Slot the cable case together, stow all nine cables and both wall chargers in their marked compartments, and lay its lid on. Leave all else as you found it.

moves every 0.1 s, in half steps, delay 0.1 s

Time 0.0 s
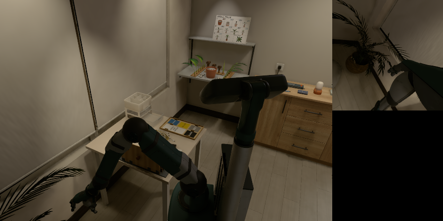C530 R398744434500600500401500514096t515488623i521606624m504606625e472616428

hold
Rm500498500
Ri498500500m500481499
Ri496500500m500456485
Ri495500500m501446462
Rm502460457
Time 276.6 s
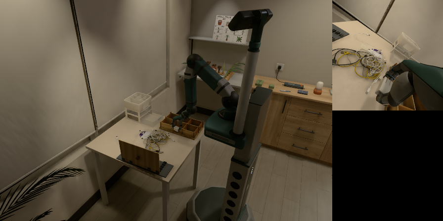C530 R522748623495600495430500571039t516517624i524571625m506571625e546608606

R496502627504516498500
R496500627504514498500
R496500627504514498500
R496500627504512498500
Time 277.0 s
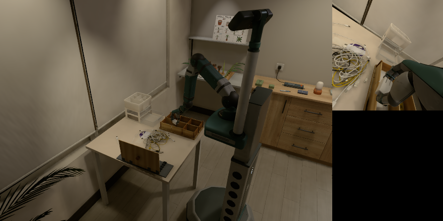C530 R520749649497600497439500579039t516517624i524571625m506571625e553610615

R496500627504510498500
R495500624504508498500
R496504623504508498500
R497516605502506497500
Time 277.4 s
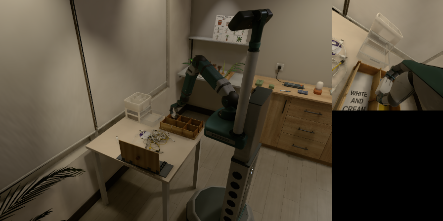C530 R518749677499600499445500584039t516517624i524571625m506571625e559617625

R497524581501504498500
R499520546503502499500
hold
Rt501522495m500491497
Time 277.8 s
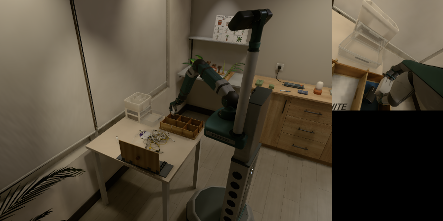C530 R517753688500600500447501585039t516517624i524571625m506571625e559624629

hold
R502504501
R499522502
R500542500
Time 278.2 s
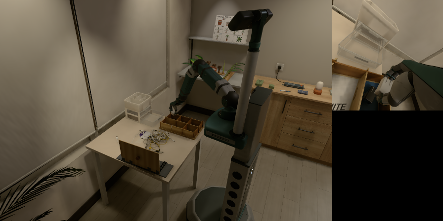C530 R518754688500600500447500585039t515518624i524571625m506572625e559625629

R498548499
R500542500
R501532498
R500524500
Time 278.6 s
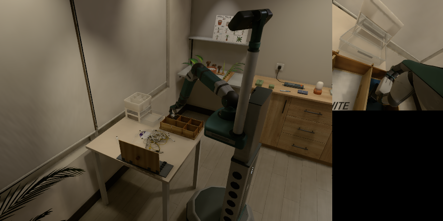C530 R518763688500600500447500585039t515518624i524571625m506572625e558632631

R500522500
R500520500
R500514500
hold
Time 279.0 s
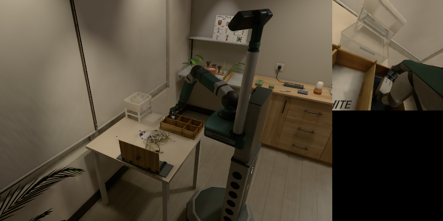C530 R518767688500600500447500585039t515518624i524571625m506572625e557636632

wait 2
Rt500511499i499495499m500495499
Rt499500500i500499500m500499500
Rt500498500i500502500m500502500
Rt500497500i500504500m500504500
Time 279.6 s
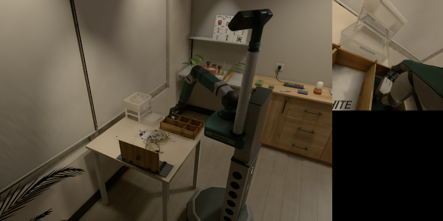C530 R517767688500600500447500585040t515516625i524571625m506572625e557636632

hold
hold
Rt500502500i500502500m500501500
Rm500501500
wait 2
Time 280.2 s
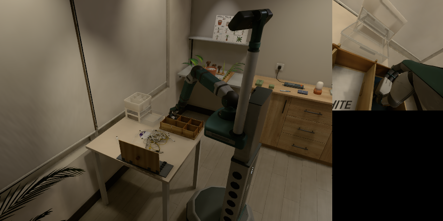C530 R517767688500600500447500585046t515515625i524576625m507576626e557636632

Rt500501500
R500492500
R500480500
R500466500
R500456500
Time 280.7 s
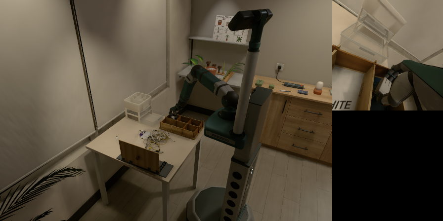C530 R517765688500600500447500585045t515516625i524576625m507577626e558633631

R500462500
R500480500
hold
hold
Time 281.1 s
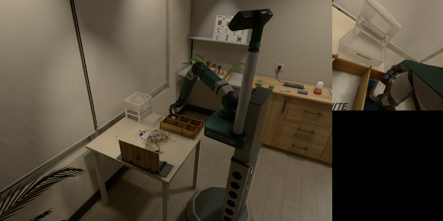C530 R517759688500600500447500585045t515516625i524576625m507577626e558629630

R499464497t500507500i500494500m500494500
R494432490497498498500t500513500i500488500m500487500
R476428465490492494500t500512500i500488500
R456454437482486487500t500505499i499497500m500497499
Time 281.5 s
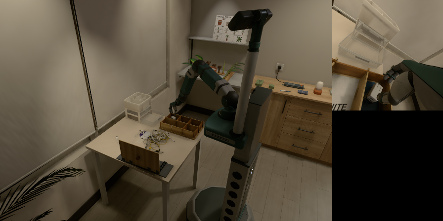C530 R517752688500600500446501584033t515522625i524570626m507570626e559623628

R442476417477482484500t500503500i499497500m500498500
R435486409476480481500t500506498i499496499m500496499
R434490403476478481500t500502500i500498500m500498500
R432492402475478479500t500506499i500496499m500497499
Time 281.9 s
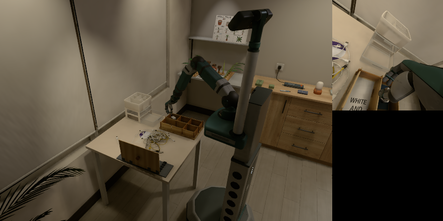C530 R506745669513598485437521575016t515531624i523562625m507563625e552615618

R431492404476478477500t500497500i500501500m500501500
R431494404478478478500t500498500i500501500
R432494402481478477500t500497501
R436494407481478477500
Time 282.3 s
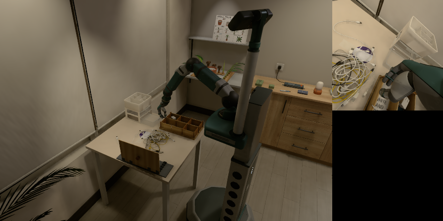C530 R493743650532591473431541559017t515531624i523563625m507563625e542618610

R458496441488486484500
R484498477
hold
hold
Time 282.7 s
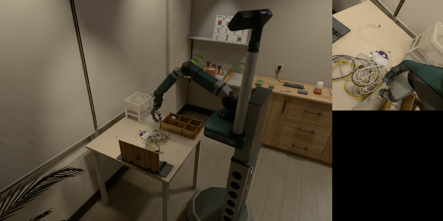C530 R487742639542586470430552550018t515530624i523563625m507564625e538620607

R498500499500500500500
Rt500496501i500507502m499496498
Rt499483502i498521503m498485486
Rt500471501i496529501m499480468
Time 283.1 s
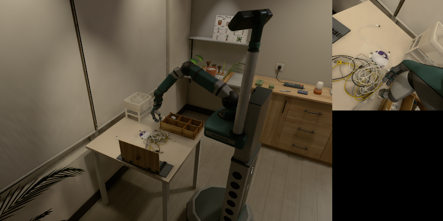C530 R487742639542586470430552550022t515528625i523568627m506561623e538620607

Rt501467499i495530498m501488460
Ri495520497m501495470
Rt500485497i495512497
Ri497505498m500499494
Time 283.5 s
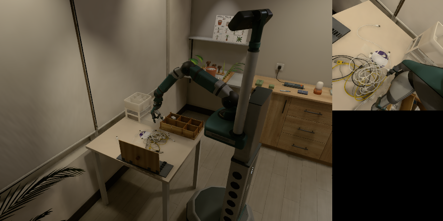C530 R487742639542586470430552550065t516493625i518602625m506543580e538620607

Rm500500495
hold
hold
hold
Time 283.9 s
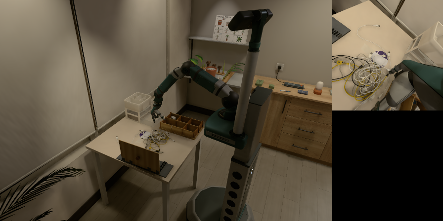C530 R487742639542586470430552550072t515488623i515605624m506543574e538620607

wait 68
R484530519512492516500t500516501i500485501
R467562536526486531500t500517500i500483499
R459580546533484538500t500514497i500486495
R459578546536484537500t500509492i501486483
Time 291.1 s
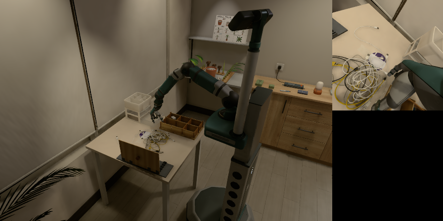C530 R482750644532593482421536550049t515503624i515589624m506543574e537626609

R463578543535484535500t501511484i501489485
R465578540533486531500t501510486i501491490
R477576528524492523500t501511491i501491498
R488570516515496514500t500510497i500494500
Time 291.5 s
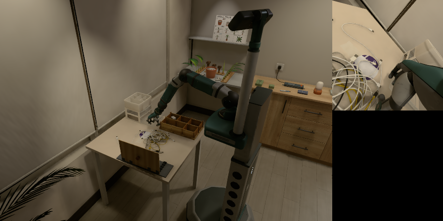C530 R474764653513599504412509547030t517515610i517576608m506543574e534636611

R496560507t501511499i501495500
R499550502t500501500i500499499
R500538500t500499499i501495498m500500498
R501528498t500499500i500497500m500501500
